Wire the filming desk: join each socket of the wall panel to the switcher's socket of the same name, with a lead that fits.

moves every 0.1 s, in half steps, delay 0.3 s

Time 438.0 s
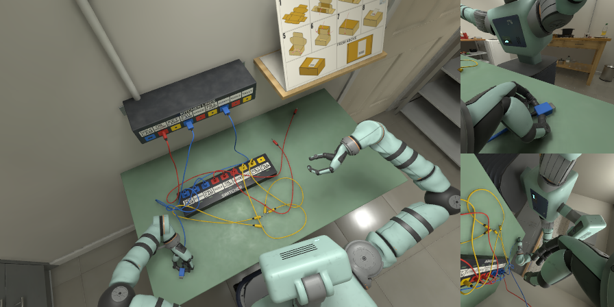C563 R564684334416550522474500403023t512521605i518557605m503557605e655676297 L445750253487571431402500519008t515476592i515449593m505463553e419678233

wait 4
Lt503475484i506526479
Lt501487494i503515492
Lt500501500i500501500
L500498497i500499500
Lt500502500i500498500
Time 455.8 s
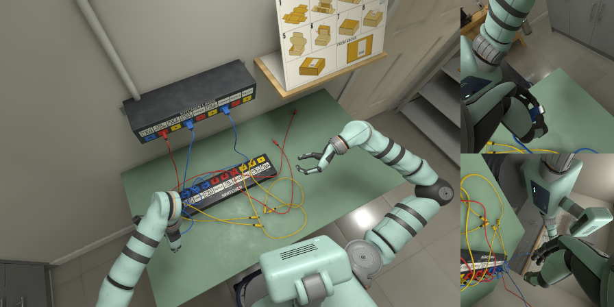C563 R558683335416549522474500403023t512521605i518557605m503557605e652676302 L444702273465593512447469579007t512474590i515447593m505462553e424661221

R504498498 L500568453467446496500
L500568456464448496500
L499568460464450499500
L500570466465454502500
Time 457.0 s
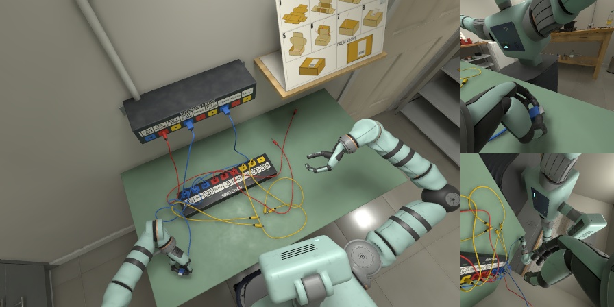C563 R563684336416550522474500403023t512521605i518557605m503557605e654676299 L445745251490578438401500517007t511474590i515446594m505462553e415684219

hold
hold
hold
R498498499 L498498499
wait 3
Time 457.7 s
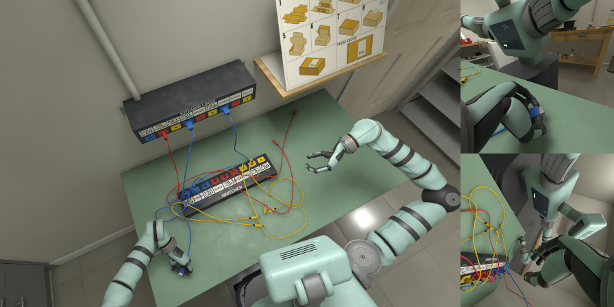C563 R563684336416550522474500403023t512521605i518557605m503557605e654676299 L445746251489578439401500517007t511474590i515446594m505462553e415684219

hold
L501500498
L501504498
L500506500
L500504500
L500502497
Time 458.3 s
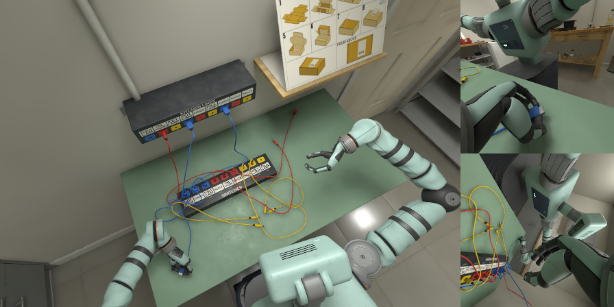C563 R562684336416549522474500403023t512521605i518557605m503557605e654676299 L445746251489578439401500517007t510474590i515446594m505462553e415684219

hold
hold
hold
hold
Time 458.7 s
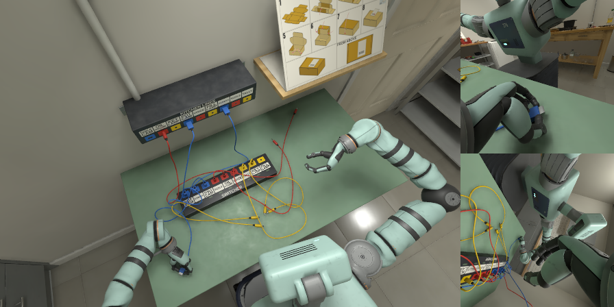C563 R562684336416550522474500403023t512521605i518557605m503557605e654676299 L445747251489578439401500517007t510474590i515446594m505462553e415685219

Lt502487493i503516491
Lt501500500i500501500
Lt500501500i500499500
Lt500502500i500498500
Lt499502500i500498500
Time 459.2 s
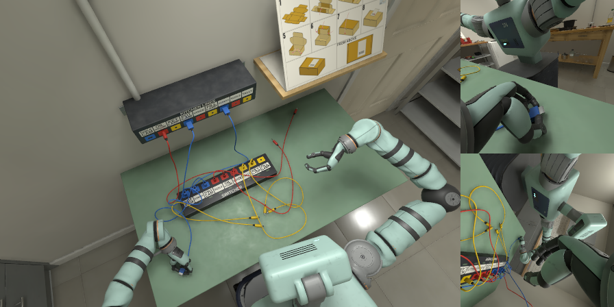C563 R562684336416550522474500403023t512521605i518557605m503557605e654676299 L445747251489578439401500517007t510474590i514446594m505462553e415685219

Lt499503499i500497499
Lt501509501i500492498m500501503
Lt502507500i499494498m500502506
Lt503504501m500502506
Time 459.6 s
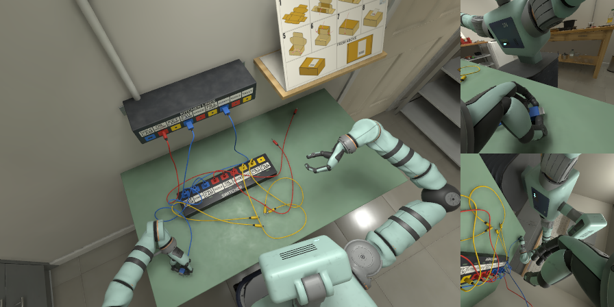C563 R562684336416550522474500403023t512521605i518557605m503557605e654676299 L445747251489578439401500517011t510476590i514444594m505462553e415685219

Lt503501500i500500499m500500506
L501494498
L501490498t501500500m500499503
L502486501m500500502
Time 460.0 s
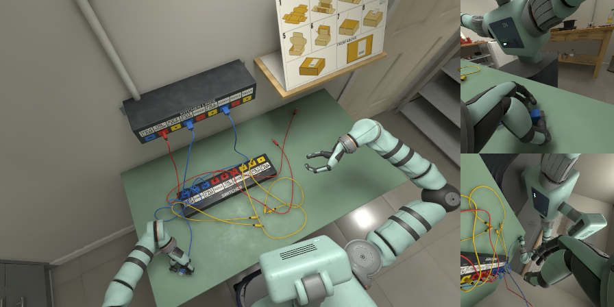C563 R562684336416550522474500403023t512521605i518557605m503557605e654676299 L445747251489578439401500517019t512483591i514438592m505464559e415685219

L503480505497500500500
L504480511494500500500
L505484519490500502500
L505486522487500503500
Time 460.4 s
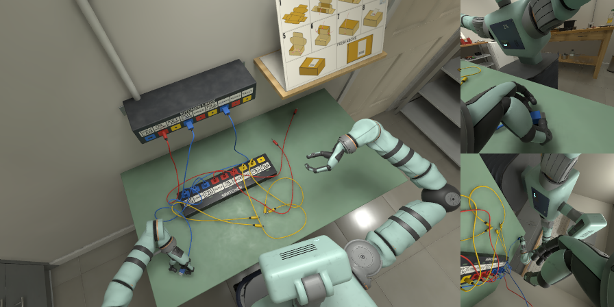C563 R562684336416549522474500403023t512521605i518557605m503557605e654676299 L445745252489578438401500517019t513483591i514438591m505463562e415684220

L504490517490500502500
L504492508
hold
hold
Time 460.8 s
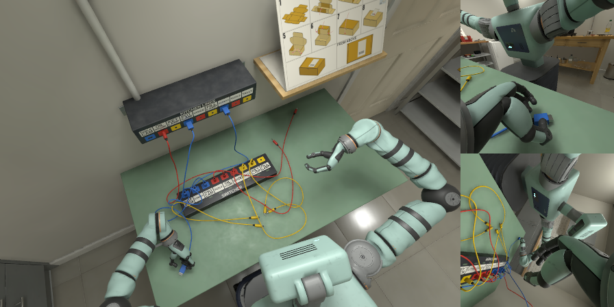C563 R562684336416550522474500403023t512521605i518557605m503557605e654676299 L446742256488572432401500517019t513483591i514438591m505464562e416684226

hold
hold
L501506496497508500500
L502512491497518500500
L502518488497526500500
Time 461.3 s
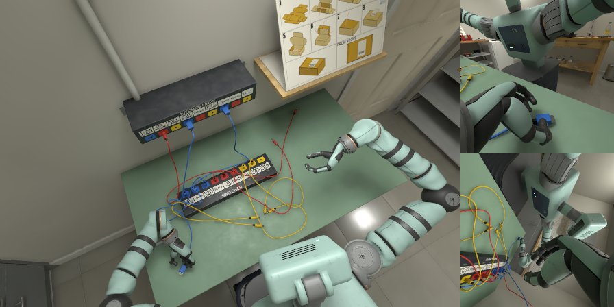C563 R562684336416549522474500403023t512521605i518557605m503557605e654676299 L446742257488572432401500517019t513483591i514438591m505464562e416684227

L502524486497528500500
L502524488497520500500
L504522493500512500500
L501516496
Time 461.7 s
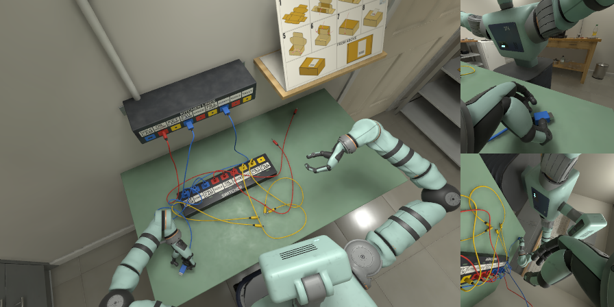C563 R562684336416550522474500403023t512521605i518557605m503557605e654676299 L446745255478571433405500531019t513483591i514439591m505464562e417685231

L500510497
hold
hold
Lt499499500
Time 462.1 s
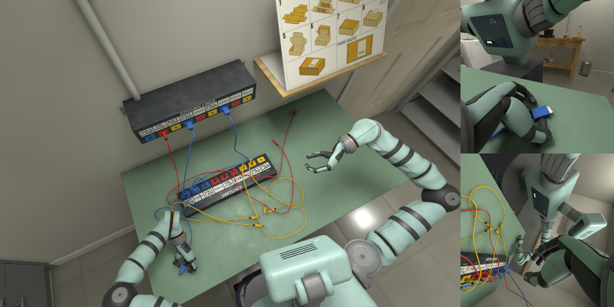C563 R563684336416549522474500403023t512521605i518557605m503557605e654676299 L446750254473570434408500539019t514483591i514439591m505464562e417687233

hold
Lt500497500i500502501
L500500497t500495500i500505500
hold
Li500505500
Lt499502500i500504501
